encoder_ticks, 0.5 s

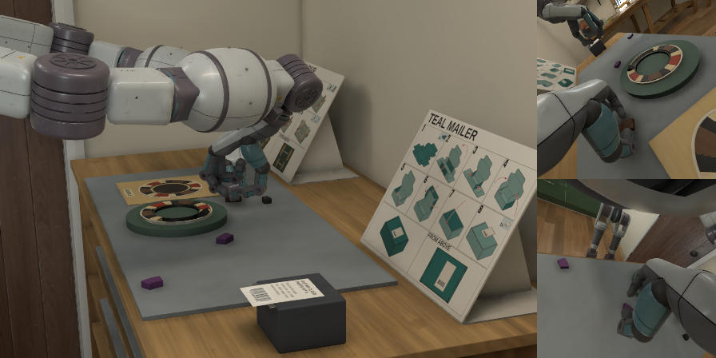R joints 87 23 -81 58 111 -103 -114, 732 -104 1013, 1 0 -100, -88 48 -1, 14, tips 24 34 133, 26 82 135, 9 54 93. L joints 80 42 -84 67 116 -64 -78, 753 243 907, 0 0 -100, 0 100 0, 14, tips 25 -34 134, 26 -82 136, 9 -54 93. Torso joints 554. Base. Camera 610 -1756 1506, 11 96 -27, 99 -12 -2
3038,2305,1127,2708,3308,878,753,14,24,34,133,26,82,135,9,54,93,2953,2531,1094,2811,3367,1316,1164,14,25,-34,134,26,-82,136,9,-54,93,554,0,0,2048

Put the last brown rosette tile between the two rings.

3038,2305,1127,2709,3308,878,753,14,24,34,133,25,82,135,9,54,92,2953,2529,1094,2808,3367,1316,1162,4,24,-39,133,27,-72,135,9,-54,93,554,0,0,2048
